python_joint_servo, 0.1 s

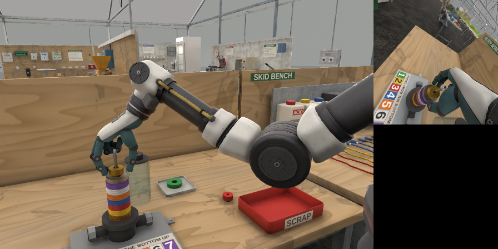R joints 41 6 79 25 -89 -30, 616 -213 167, 0 0 -100, 83 56 0, 42, tips 15 18 124, 24 75 125, 6 75 125, -10 40 65, -22 39 59. Torso joints 413. Base. Camera 227 232 413, 41 -88 -24, -91 -41 -1
arm.servo_j([0.723, 0.099, 1.381, 0.440, -1.549, -0.519])
arm.gripper.move(0.042)
arm.move_thumb(0.015, 0.018, 0.124)
arm.move_index(0.024, 0.075, 0.125)
arm.move_middle(0.006, 0.075, 0.125)
arm.move_ring(-0.010, 0.040, 0.065)
arm.move_little(-0.022, 0.039, 0.059)
torso.move(0.413)
base.move(0.000, 0.000, 0.000)

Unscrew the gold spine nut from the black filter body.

arm.servo_j([0.648, -0.025, 1.463, 0.030, -1.456, -0.080])
arm.gripper.move(0.041)
arm.move_thumb(0.015, 0.019, 0.124)
arm.move_middle(0.006, 0.076, 0.125)
arm.move_ring(-0.010, 0.040, 0.066)
